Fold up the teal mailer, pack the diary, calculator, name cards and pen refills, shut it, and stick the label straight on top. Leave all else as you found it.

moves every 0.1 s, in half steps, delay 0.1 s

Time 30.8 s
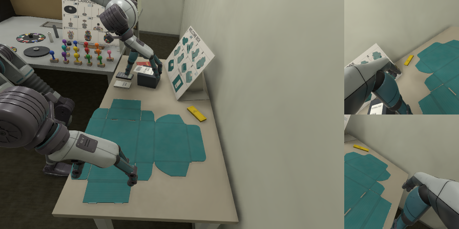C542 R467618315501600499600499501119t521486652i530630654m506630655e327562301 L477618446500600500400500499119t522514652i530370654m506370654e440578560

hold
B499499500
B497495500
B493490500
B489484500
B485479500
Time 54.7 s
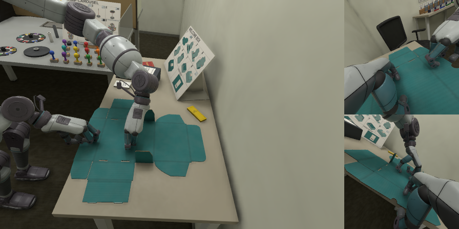C542 R429659371522598501598478503026t524526633i525590635m508554593e310629289 L471659378483599499496500600032t524478636i524406638m509446593e404576477

R502500500
hold
Li500499501
R506500500 L498518500
R512500500 L498522500
R516500499 L496526500t497501502
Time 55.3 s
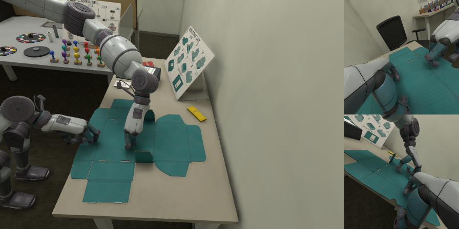C542 R429659371522598501598478503026t524526633i525590635m508554593e310629289 L471659378483599500496500600032t524478636i524406638m509446593e404576477

R518500499 L496530502500502502500
R520500499e518498501 L496536502
R522500499e518498501 L494540500
R526502499e518500503 L494544500
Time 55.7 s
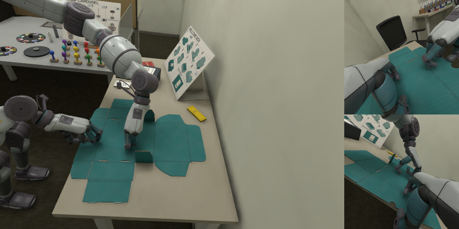C542 R431658371521598501598479503028t524525634i525590635m508554593e312629289 L471659378483599500496500600032t524478636i524406638m509446593e404576477

R528504499t500503499 L494548500i499498502
R530504499t501505498 L494550500t499502503
Rt501506497
Rt501508497 L492550500
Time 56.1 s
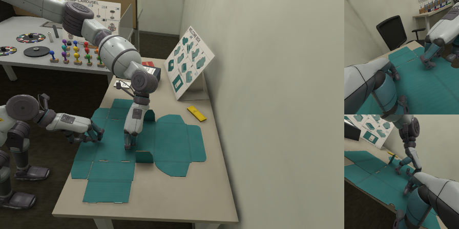C542 R433657371521598501598479504031t524521635i525590635m508554593e315629290 L471659378484599500496500600032t522478635i524406637m509446593e404577476

Lt501502504i499498503
Rt501509496 Lt502502504
R522502497t501510496
R522494497t501511496 Lt503502504
R524486497t501511495 Li499498503
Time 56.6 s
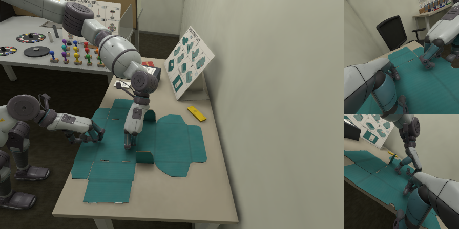C542 R433658371521598501598479504030t524522634i525590635m508554593e315629290 L471659378484599499496500600032t521478635i524406638m509446593e404577477

R526478497t501512495 Lt503502504
R532474497t501513494 Lt504501504
R536472499t501514494 Li499497503
R542472498
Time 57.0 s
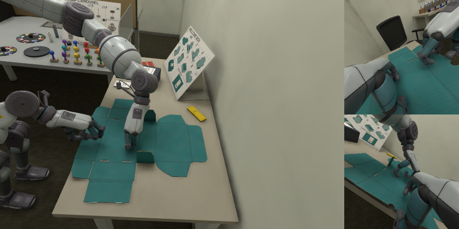C542 R434653371521598501598479504029t524523634i525590635m508554593e317629290 L471659378484599499496500600032t520478635i524406638m509446593e404577476

R550474498
R560478498 Li499497504
R566490499t501510499 Lt506501503
R564500500t500499504e543496514 L492548502500500510500i499496503
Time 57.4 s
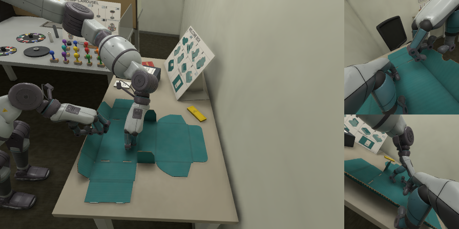C542 R441645371521598501598479503022t524530628i525590635m508554593e323628291 L471659378484599499496500600031t520478636i524406638m509446593e404577476

R552496498500500498500i500497500m500500499 L494544502501500520500
R542496496500500494500t500498502i501495499m500500496 L494536502501500528500t506501503i499496503
R538504499500500494500t500504500i501494499 L496530502503500532500t506501503
R538510499500500490500t500506499i501495499m500500496 L496526502503498532500t505502503i499496503
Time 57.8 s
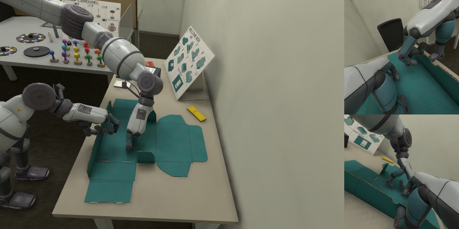C542 R450645371523597501597477503023t525528633i525586634m508554591e330627293 L471659378472596498497501600031t523477636i524406638m509446593e404577471

R536512499501500486500t500507499i501495499m500500496 L496520500503498530500
R530516499501500480500t500505500i500498500m500500496 L494516500503500524500
R528518499501502474500t500503500i500500501m500500498 Lt500503501
R522524499501500472500m501500500 L494516500t498502501
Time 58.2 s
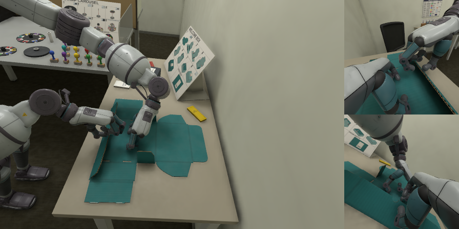C542 R457647371533594501594467503017t525531633i526582634m508554586e330629296 L471658378455589497496501600032t527478638i524406639m509446593e405577455

R518526499501500474500t500504499i500498500m500500501 Li499495502
R514524499499500482500t500504499i500497499e474512509 Lt497501500
Rt500504500i500496499e488506504 Lt497501500
R510516498t501503501i501497499
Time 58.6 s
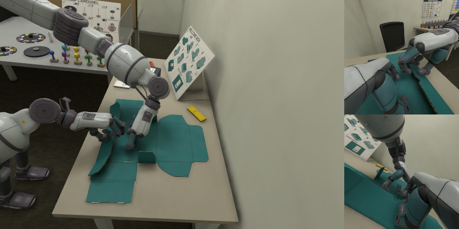C542 R460649372546589501589454503012t524535630i526580634m508554586e323632298 L470658378455589497496501600033t524478638i523404640m509446593e404577453

R508514498t500504501i500497499 Lt498501500
Rt501504501i501497499m500500499 Li500498501
Rt501504501i501496499 Lt498500499
Rt501505501i501496500 Li500499500
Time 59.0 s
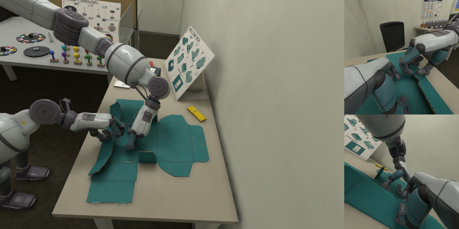C542 R460649372547588501588453503007t524538630i527576633m508554586e322632298 L470658377455589498496501600034t524479637i523404639m509446593e404577453

Rt501505501i500496500m500500499
Rt501506501i500496500m500500498
Rt501507500i501496499m500501497 Li500500501
Rt500497504i499505503m500500508 Lt500500501i500501501
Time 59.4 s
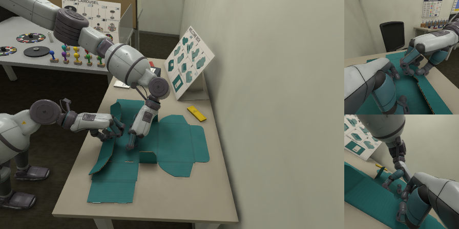C542 R460650372547588501588453503000t524542630i527571633m508555584e322632298 L470658377455589498496501600034t523479636i523403638m509446593e404577453

R508514498500500508500t500497504
R508520498501500516500t500496504i499503502 L498520502i500502501
R510526498501500520500t500498504i499500500 L498522502
R510532498501500520500t500496504i500499500m500500501 L498524502
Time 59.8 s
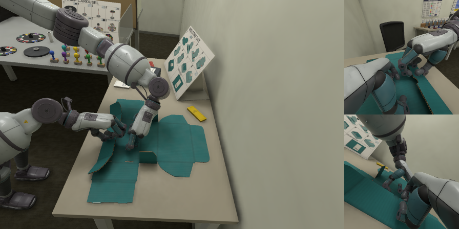C542 R460650372542591501591458503002t524543630i527576635m508554592e325631298 L470658377455589498496501600033t523478636i524404639m509446593e404577452

R512536498499500518500t500497504i500499500 Li500503501
R512540498499500518500t501499503i501496498m500500498 L498526502t500501501
R514542497499500518500t501502504i501493497m500499496 L500528502i500503500
R516546495501502518500t502505503i502489495 L500530502
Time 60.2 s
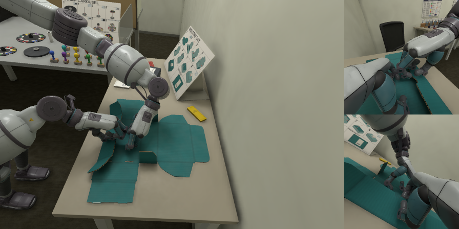C542 R460652372531595501595469503000t524546626i527575635m508554591e330630298 L470658377455589498496501600032t523478636i524405639m509446593e404577451

R516544495501500514500t502507503i502488494m500500496
Rm500500496 L500530502i500502501
Rm500500496
Rm500500496
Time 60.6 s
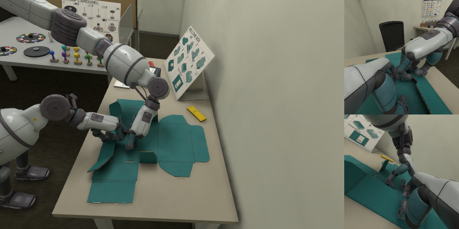C542 R459654372526597501597474503000t523548622i527572635m508554586e333629298 L470659377455589498497500600032t524478636i524406638m509446593e404577450

R518532495500500504500t502503508m500500496 Lt501502502
Rt502502507i502492495
R514518495500500500500i502493496m500500499
R510500496500500492500t501498508i500498498m500500505
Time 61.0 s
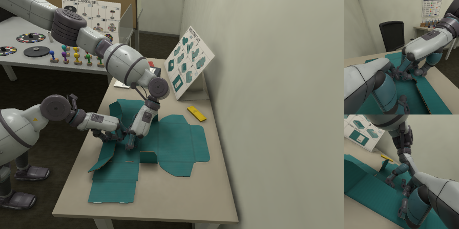C542 R459654372526597501597474503000t524549621i527572634m509554582e333629298 L470659377455590498497500600032t524478636i524406638m509446593e404577450

R506482496500500490500t501492509i499506500m500500508 Li499500502
R502466496t500492509m500500508e501490484 Lt499502502
R488456496500492506500t500489509i499505499m500501506 Li498499502
R472456497501484514500t500487506i499506500
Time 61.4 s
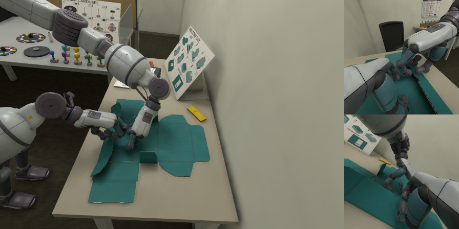C542 R459648371531595500595469503003t525542630i527577635m509554590e331629297 L470659377455589498497500600032t525479636i525407638m509446593e404577451

R462458497497472518500t500488504i499505500 Lt498501502
R458468500491460516500t500493503i500500501m500500501 Li498498502
R464476501485450515500t500496501i500501500 Lt498501502
R468486501480442513500t500500499i500499500 Li498497502
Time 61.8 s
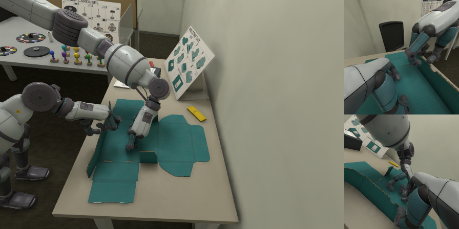C542 R450640371521598500594479525018t524530636i526582636m509554593e335620286 L470659377455589498497500600032t525479636i524407638m509446593e404577451

R472488499478440511500t500503498 Lt497501502
R470492499478440509500t500506497i500497499m500500499
R472496501478440507500t500503499i500499500m500501500 Lt496500502i497497503
R476502501480440507500t500500499m500500501
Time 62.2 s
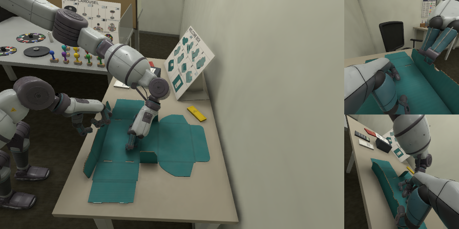C542 R443638371518598491577492564014t524533633i526580635m509554592e341606275 L470659377455589498497500600032t525478636i524407638m509446593e404577451

R480510501484440501500t500502499i500498499m500500499 Lt496500502i498496503
R484520501490438490500t500501500i500501500m500499500 Lt496500501i498496502
R486528499493438484500t499500500i500501500m499500500 Lt495501501
R488532498495438484500t500501501m500500501 Lt495501501
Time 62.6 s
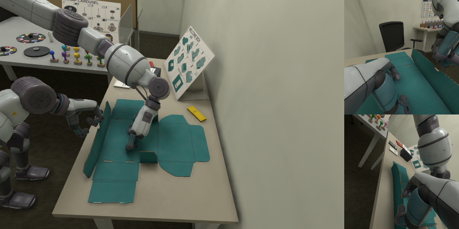C542 R439639371527596489543499590013t524534633i526580635m509554592e344597268 L470658377455589498497501600031t524478636i524406638m509446593e404577451

R490534498495438484500 Li498496502
R492534498495438482500 Lt495501501
R496526498497454486500 Li498495502
R500516500
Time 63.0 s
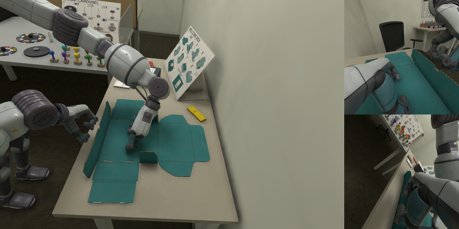C542 R437645372542591499502500600012t524535634i526581635m509554593e342592264 L470658377455589498497501600031t524478636i524406638m509446593e404577452

Li497495502
hold
Li497494503
hold
R504506498
R506508498
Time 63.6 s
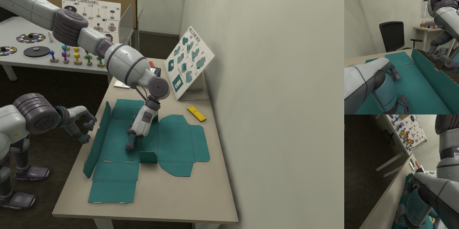C542 R437646372543590501497500600012t524535634i526581635m509554593e342591263 L470658377455589498497501600031t524478636i524406638m509446593e404577452

R506508498
R504506500500498500500
Li497493503
hold
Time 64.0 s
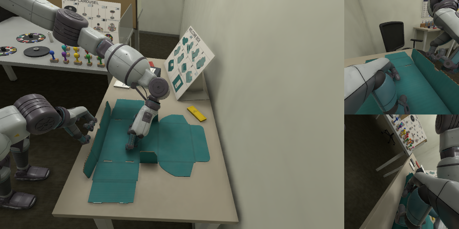C542 R437646372543590501497500600012t524535634i526581635m509554593e342591263 L470658377455589498497501600031t524478636i524406638m509446593e404577452

R508506498t500501500i500499501
R524510495500500502500i500500501 Lt495502501
R542514492t500504499i500496499m500500498 L500532502
R554508494t499502500i500498500m500501500
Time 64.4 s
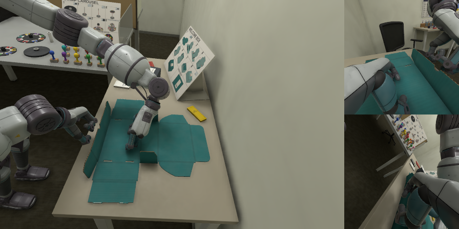C542 R438647371543590501496500600011t524536634i526581636m509554593e343591264 L470658377455589498497501600031t524478636i524406638m509446593e404577452

R556502498t500502499i501497499m500500499 Li497492503
R558504498t500504498i501495498m500500497 L500534504
R558512500t500507497i501493497m500499496
R554520500t500505498m500500496 L498536502
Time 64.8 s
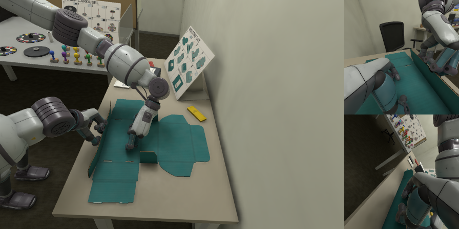C542 R448647371542591502496500600006t525539632i527577634m509554591e348593268 L470659377455589498497501600032t524478636i524406638m509446593e404577451

R548526500t499497502i499504502m500500503
R540530500t498494504m500500503 Li497491503
R536532499t498492504e519506517 L500538502
R528534497i499503501m500500502
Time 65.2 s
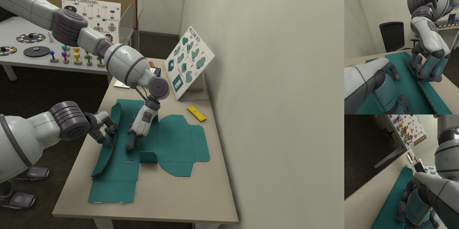C542 R457651372542591502496500600003t526542632i527576634m509554591e353596273 L470659377455589497496501600032t524478636i524406638m509446593e404577451

R528538495t497494504
R526540495t496493504 Lt495502501
Rt496493505i499504503 L498540500
Rt497497504i499502503
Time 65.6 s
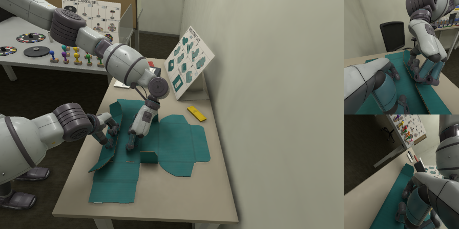C542 R458652372543590501497500600005t526540630i527576633m509554593e355596275 L470659378456590497496501600032t523477635i524405638m509446593e404577450

Rt498501502i499500502m500500497
R524538495t499503501i500498501m500499496 Li497493504
R526542495t499504501i500497501 L500536500
R528548495m500500496 L500532502
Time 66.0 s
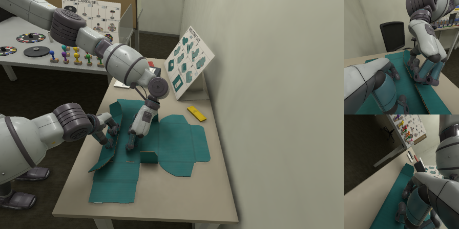C542 R458652372543590501497500600005t526540630i527576632m509554590e355596275 L470659378456590497496501600032t523477635i524405638m509446593e404577450

R530552495m500500496 L500528502
R530558493i500499502m500500496 L500526500
Rt499501503m500500496 Lt498503501i497494503
R524556493i500500503m500500496 Li497495502
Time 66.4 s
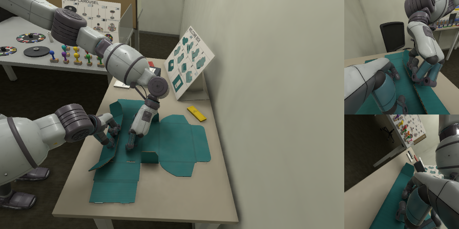C542 R459652372543590502497499600001t526542628i527574630m509553586e355596275 L470658378456590497496501600032t519477635i523403639m509446593e404578452

Rm500500496 Lt501503501i498496502
Rm500501497 L502528500t501503501
Rm500501498 Lt502503501i498497501
Rm500502498 Lt502503501
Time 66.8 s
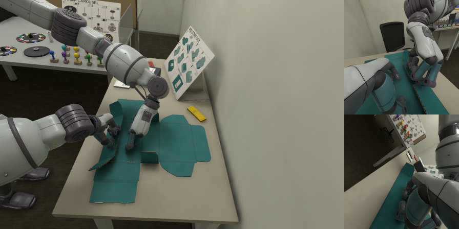C542 R460653372543590502497499600001t526542627i528574630m509554581e355596275 L470658378456590497496501600033t519478635i523403639m509446593e404578452

R522554493 Lt502502501i498498501
R516538493 Lt502502501
R506518492 L504526500t502502501i498499502
R494500492 Lt502501501i498499502
